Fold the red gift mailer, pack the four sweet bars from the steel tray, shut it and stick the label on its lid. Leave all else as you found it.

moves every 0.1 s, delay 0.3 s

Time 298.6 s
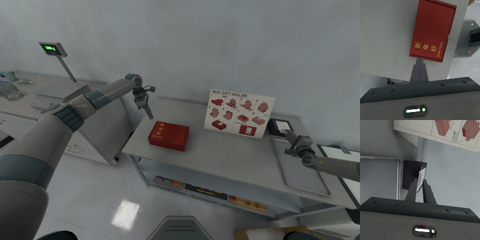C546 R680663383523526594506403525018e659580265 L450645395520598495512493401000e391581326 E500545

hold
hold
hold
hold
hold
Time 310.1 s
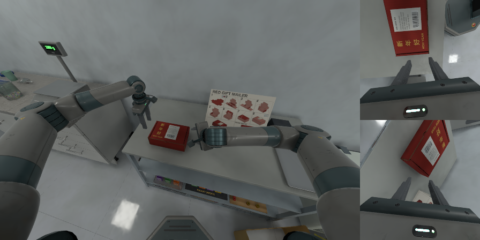C546 R520645360482577562478436573060e617596316 L445641379501600501483501401060e381575321 E500545

hold
hold
hold
hold
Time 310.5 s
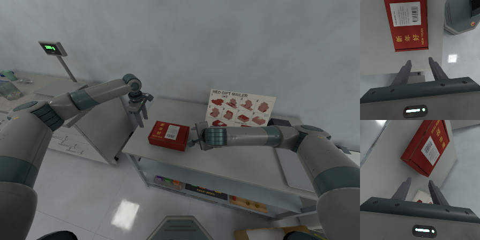C546 R520645360482577562478436573060e616596316 L442640379500600500484500401060e380574320 E500545

hold
hold
hold
hold
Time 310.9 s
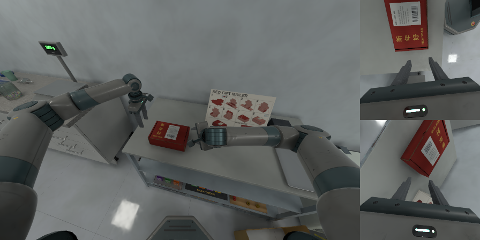C546 R520645360482577562478436573060e617596316 L442640379500600500484500401060e380574321 E500545

hold
hold
